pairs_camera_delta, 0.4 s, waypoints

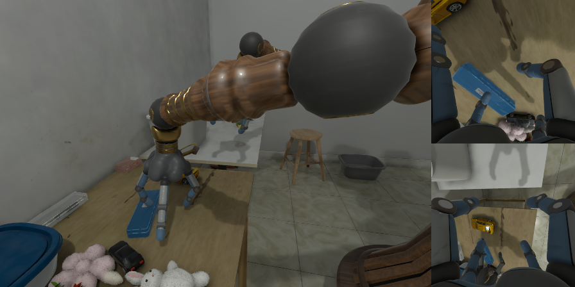R 61 -94 863, -21 84 49, 45 53 -72, 139, tips 0 -80 179, 79 0 179, 0 79 179, -80 0 179. L -145 180 660, -7 91 41, 100 3 9, 89, tips 0 53 178, 144 0 159, 1 -56 179, -145 0 159. Camera 433, -4 -94 -35

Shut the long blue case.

R: position x=-1 y=+1 z=+0 rotation rx=+0.1 ry=+0.0 rz=+0.0 grip=+1 thumb thumb_x=+0 thumb_y=+0 thumb_z=+0 index index_x=+1 index_y=+0 index_z=-1 middle middle_x=-1 middle_y=+0 middle_z=+0 ring ring_x=+0 ring_y=+0 ring_z=+0 | L: position x=+5 y=-14 z=-6 rotation rx=+0.0 ry=+0.2 rz=-1.0 grip=+1 index index_x=+2 index_y=+0 index_z=-1 middle middle_x=-3 middle_y=+0 middle_z=+1 ring ring_x=-2 ring_y=+0 ring_z=-2
